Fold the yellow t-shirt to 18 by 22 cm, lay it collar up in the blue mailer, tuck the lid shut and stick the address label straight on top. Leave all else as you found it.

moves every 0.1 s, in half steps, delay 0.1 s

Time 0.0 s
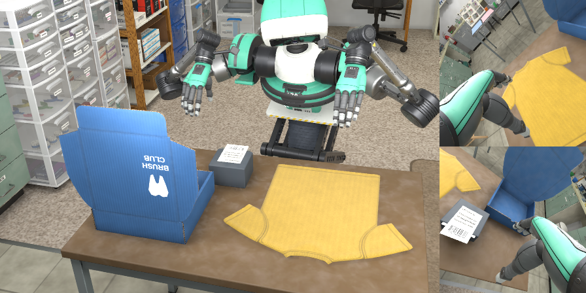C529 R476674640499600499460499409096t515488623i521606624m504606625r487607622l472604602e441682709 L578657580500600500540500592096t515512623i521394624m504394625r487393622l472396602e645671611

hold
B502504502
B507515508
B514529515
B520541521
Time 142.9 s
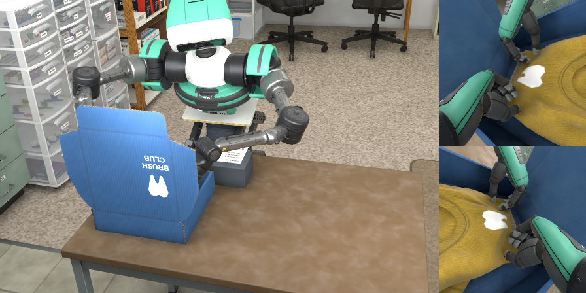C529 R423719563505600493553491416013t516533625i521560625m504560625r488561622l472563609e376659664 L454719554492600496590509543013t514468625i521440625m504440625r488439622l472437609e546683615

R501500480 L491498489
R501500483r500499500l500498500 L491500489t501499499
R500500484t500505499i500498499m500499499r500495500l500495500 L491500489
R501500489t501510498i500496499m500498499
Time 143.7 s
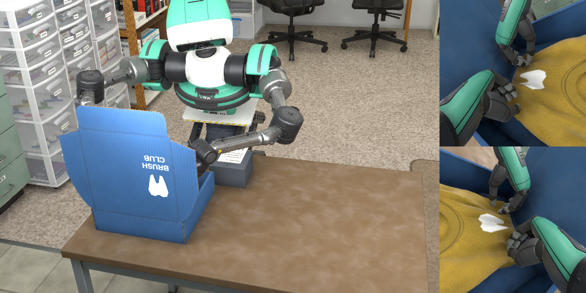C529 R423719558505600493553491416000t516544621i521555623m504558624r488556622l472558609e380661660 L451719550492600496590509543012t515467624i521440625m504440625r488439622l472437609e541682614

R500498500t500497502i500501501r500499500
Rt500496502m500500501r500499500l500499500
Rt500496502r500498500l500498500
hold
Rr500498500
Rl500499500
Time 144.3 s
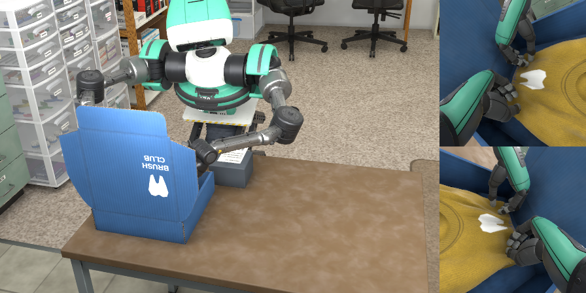C529 R423719558504600492553491416003t515539623i521556624m504557625r488553622l472555609e380661660 L451719550492600496590509543012t515467624i521440625m504440625r488439622l472437609e541682614

R500494500t500499500 L501494502t500504500i500496500m500496500r500496500l500496500
R500476503t500496501i500503501m500502501r500503500l500503501 L501476502
R501458504t500493501i500506501m500505501r500508500l500508501e498474504 L501456502
R501452507500498500500t500492501i500507501m500507500r500511500l500511500 L502448506500502500500
R502456511501494502500i500505500 L505452512500506500500
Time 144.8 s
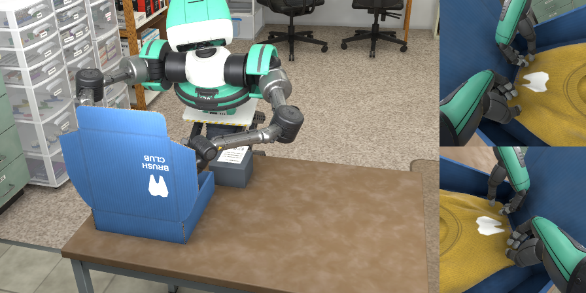C529 R423714558505600492553491416009t515536624i521559625m504559626r488556622l472558610e379658660 L451714551492600496590509543019t515470624i521436625m504436625r488436622l472433609e541680614

R501460520503488500500r500505500 L509460519502516499500
R502462527504480502500 L512462526502524499500
R503464534503472503500t500499500 L516466534502530499500
R503470540503466503500 L518474540502534499500
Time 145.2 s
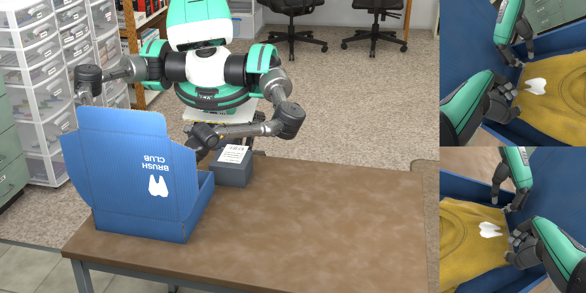C529 R423706562504600494560493420019t515530625i521564625m504565625r488564622l472566609e378655662 L453705554492600497594508534020t515470624i521436625m504436625r488435622l472433609e543677613

R504482541505468503500 L517484538500534497500e513494500
R506492540505470503500e492496507 L516494534500532497500e511496501
R504496539504472505500 L515500532502530496500
R503496537502474506500 L516498531502528496500
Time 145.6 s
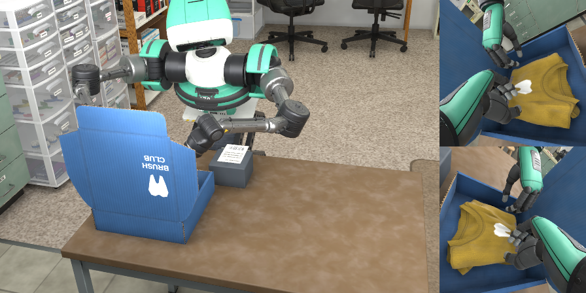C529 R424702571502600498576497436020t515530625i521564625m504565625r488565622l472566609e376655664 L456702562493600498599507511020t515470624i521436625m504436625r488435622l472433609e546676614

R504500539505474506500 L515500529502526496500
R504500536505476506500 L515500527500524494500
R505500533505478506500 L515500524500524494500
R503500531502480506500 L514498522499522496500
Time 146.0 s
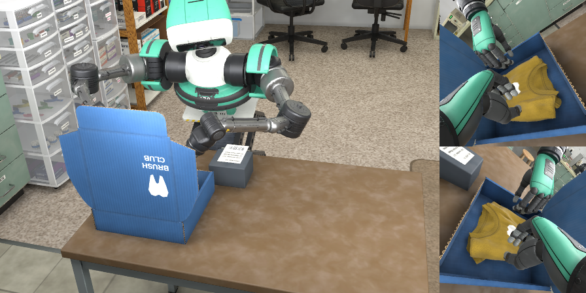C529 R425702579498600501587502451020t515530625i521564625m504565625r488565622l472566609e374655666 L460702568496600500600504491020t515470624i521436625m504436625r488435622l472433609e547677614

R504498529502482506500 L513498521499520496500
R504498526504484505500 L510500518500516497500
L506500510502510499500
hold
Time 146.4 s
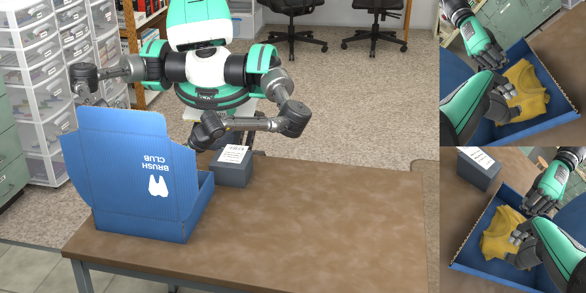C529 R425701585494600502593507463020t515530625i521564625m504565625r488565622l472566609e373655667 L462702572499600499597501477020t515470624i521436625m504436625r488435622l472433609e547677614

R500500500500500500500
hold
R503500500t500497500i500504500m500503500r500503500l501504500 L500498500
R512498495497504497500t500491500i500509500m500509500r500509500l501509500
